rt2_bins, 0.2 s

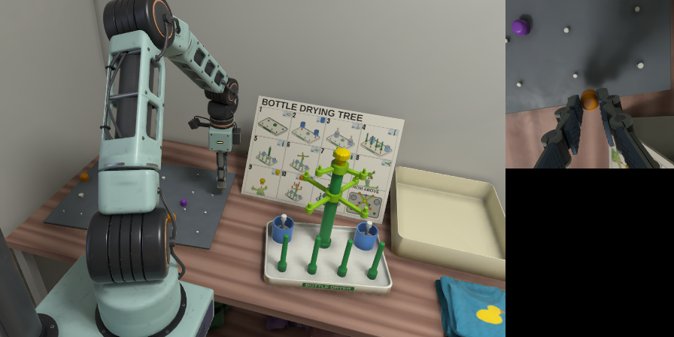R 551 36 68, 0 -1 -100, 98 21 0, 21. Base. Camera -325 -262 747, 80 19 -57, 27 -96 5

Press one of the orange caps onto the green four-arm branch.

0 103 117 148 129 129 110 255 128 128 128
